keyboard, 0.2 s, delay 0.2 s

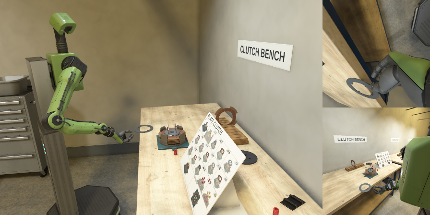R -234 646 1412, 76 -5 65, 5 100 2, 13, tips 15 33 125, 23 60 126, 6 61 125, -10 40 66. Base. Camera 646, -2 32 95, 100 5 0

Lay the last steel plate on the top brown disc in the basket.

> d7 w6 e1 x1
